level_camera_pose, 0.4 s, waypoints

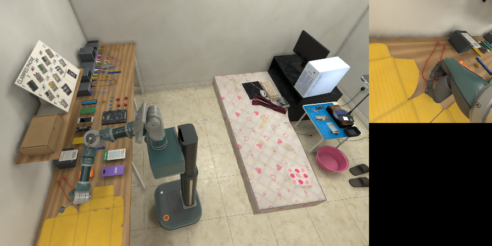R -686 1291 357, -14 98 -16, -74 0 67, 1, tips 18 35 106, 19 59 108, 6 43 74, -10 40 66, -21 39 60. Base. Camera 1305, -1 80 60, 100 1 0
R328823339486598484426500567001t500500500i500500500m500500500r500500500l500500500 B500500500

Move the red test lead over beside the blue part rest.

R328829339485598483426500567002t499499501i499501501
